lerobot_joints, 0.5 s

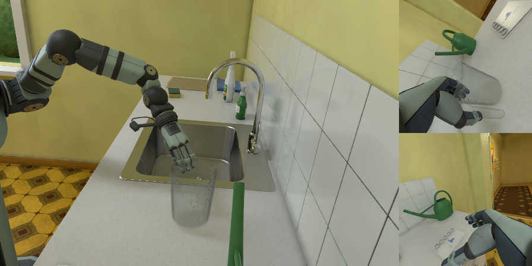R joints 149 42 79 132 65 12 60, 466 -67 1218, 45 74 -50, 85 -53 -3, 81, tips 13 -10 103, 18 89 104, 3 90 105, -11 90 102. L joints 132 4 -54 86 -57 6 -23, 595 427 1041, 26 19 -95, -93 32 -19, 42, tips 14 -11 104, 18 -66 105, 4 -66 105, -10 -70 102. Torso joints 703. Camera 1163 -71 1487, -65 64 -42, 68 73 7
{"right_j1.pos": 149.3, "right_j2.pos": 42.2, "right_j3.pos": 78.7, "right_j4.pos": 131.7, "right_j5.pos": 65.2, "right_j6.pos": 11.8, "right_j7.pos": 60.2, "right_grip.pos": 100, "right_thumb_x.pos": 12.5, "right_thumb_y.pos": -10.3, "right_thumb_z.pos": 103.3, "right_index_x.pos": 17.8, "right_index_y.pos": 89.0, "right_index_z.pos": 104.3, "right_middle_x.pos": 3.3, "right_middle_y.pos": 89.6, "right_middle_z.pos": 105.3, "right_ring_x.pos": -10.6, "right_ring_y.pos": 89.9, "right_ring_z.pos": 102.2, "left_j1.pos": 132.2, "left_j2.pos": 4.3, "left_j3.pos": -54.4, "left_j4.pos": 85.8, "left_j5.pos": -56.9, "left_j6.pos": 5.7, "left_j7.pos": -22.5, "left_grip.pos": 52, "left_thumb_x.pos": 14.0, "left_thumb_y.pos": -11.5, "left_thumb_z.pos": 104.4, "left_index_x.pos": 17.7, "left_index_y.pos": -65.5, "left_index_z.pos": 105.2, "left_middle_x.pos": 3.6, "left_middle_y.pos": -66.3, "left_middle_z.pos": 105.3, "left_ring_x.pos": -10.1, "left_ring_y.pos": -69.7, "left_ring_z.pos": 101.6, "t1.pos": 702.6}

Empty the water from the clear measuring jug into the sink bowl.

{"right_j1.pos": 149.2, "right_j2.pos": 42.2, "right_j3.pos": 78.7, "right_j4.pos": 131.6, "right_j5.pos": 65.2, "right_j6.pos": 11.9, "right_j7.pos": 60.1, "right_grip.pos": 100, "right_thumb_x.pos": 12.5, "right_thumb_y.pos": -10.3, "right_thumb_z.pos": 103.3, "right_index_x.pos": 17.8, "right_index_y.pos": 89.0, "right_index_z.pos": 104.3, "right_middle_x.pos": 3.3, "right_middle_y.pos": 89.6, "right_middle_z.pos": 105.3, "right_ring_x.pos": -10.6, "right_ring_y.pos": 89.9, "right_ring_z.pos": 102.2, "left_j1.pos": 130.4, "left_j2.pos": 4.7, "left_j3.pos": -53.3, "left_j4.pos": 86.9, "left_j5.pos": -56.1, "left_j6.pos": 8.4, "left_j7.pos": -24.1, "left_grip.pos": 33, "left_thumb_x.pos": 16.4, "left_thumb_y.pos": -47.5, "left_thumb_z.pos": 92.4, "left_index_x.pos": 17.5, "left_index_y.pos": -45.4, "left_index_z.pos": 100.1, "left_middle_x.pos": 3.8, "left_middle_y.pos": -54.7, "left_middle_z.pos": 102.4, "left_ring_x.pos": -10.6, "left_ring_y.pos": -64.2, "left_ring_z.pos": 101.1, "t1.pos": 702.7}
